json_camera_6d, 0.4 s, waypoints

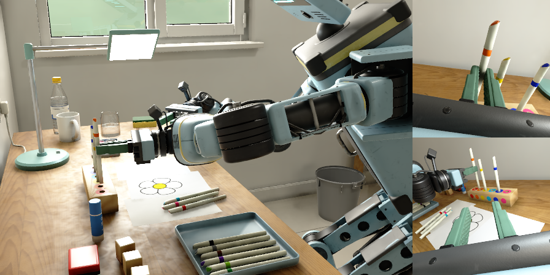R -118 -44 1290, -49 32 -81, -87 -13 48, 34. L -249 27 1015, -98 10 -19, -21 -27 94, 10. Base. Camera 461, -1 -96 -29
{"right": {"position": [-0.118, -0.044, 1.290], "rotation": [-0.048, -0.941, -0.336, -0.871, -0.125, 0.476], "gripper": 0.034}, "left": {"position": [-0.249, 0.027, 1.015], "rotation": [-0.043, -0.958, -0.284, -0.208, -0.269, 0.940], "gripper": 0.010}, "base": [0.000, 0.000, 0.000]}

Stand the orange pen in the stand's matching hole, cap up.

{"right": {"position": [-0.118, -0.045, 1.290], "rotation": [-0.048, -0.941, -0.336, -0.871, -0.126, 0.475], "gripper": 0.034}, "left": {"position": [-0.253, 0.043, 1.019], "rotation": [-0.043, -0.958, -0.283, -0.206, -0.269, 0.941], "gripper": 0.000}, "base": [0.000, 0.000, 0.000]}
